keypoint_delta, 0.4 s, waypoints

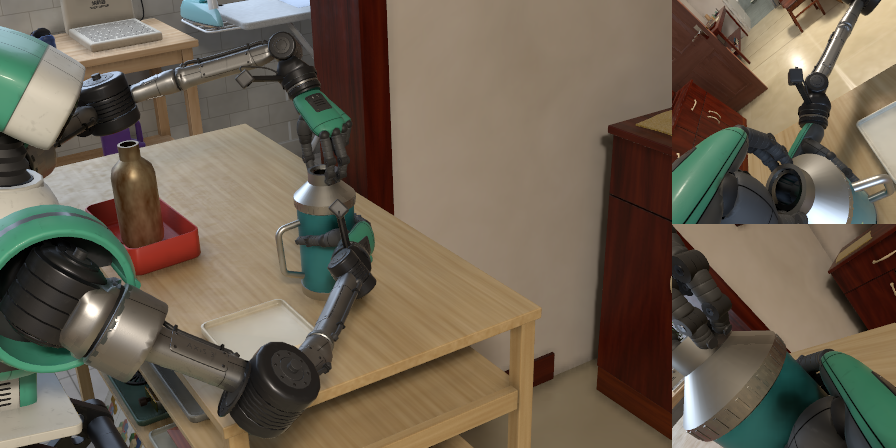R -58 719 1503, -62 21 76, 77 -1 64, 96, tips 17 -10 123, 22 106 124, 5 101 127, -11 101 122, -28 99 105. L -60 603 1504, 0 100 1, -61 -1 79, 47, tips 16 -16 125, 24 -77 125, 7 -78 125, -10 -42 56, -22 -41 51. Base. Camera 834, -3 42 90, 100 6 0

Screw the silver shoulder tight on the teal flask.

R501502499509501508490502493t496529502i499474505m500487500r500493501l500501500 L502500502526500504474498489t500501500i500499500m500499500r500500500l500501501 B500500500
